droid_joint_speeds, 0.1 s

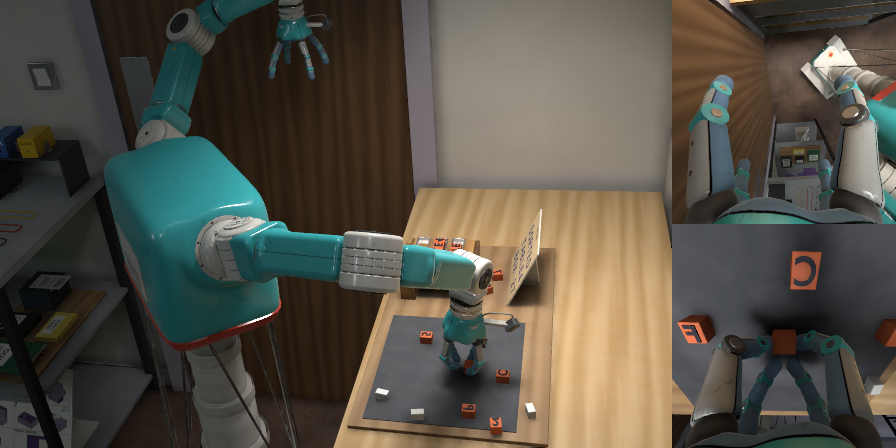R joints 94 91 -118 107 -75 59 18, 374 -461 35, -7 6 -100, -99 -11 7, 22, tips 0 -22 122, 23 0 122, 0 13 119, -13 0 118. L joints 126 72 -88 85 -56 111 -47, 420 301 419, 0 0 -100, 0 -100 0, 126, tips 0 73 123, 73 0 123, 0 -73 123, -73 0 123. Torso joints 445. Base. Camera -295 -1533 1092, 33 80 -50, 89 -44 -11

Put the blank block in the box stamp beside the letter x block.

[0.11, 0.06, 0.06, 0.05, 0.03, 0.16, 0.03, 0.95, 0.000, 0.000, 0.000, 0.000, 0.000, 0.000, 0.000, 0.000, 0.000, 0.000, 0.000, 0.000, 0.00, 0.00, 0.00, 0.00, 0.00, 0.00, 0.00, 0.00, 0.000, 0.000, 0.000, 0.000, 0.000, 0.000, 0.000, 0.000, 0.000, 0.000, 0.000, 0.000, 0.000, 0.000, 0.000, 0.00]
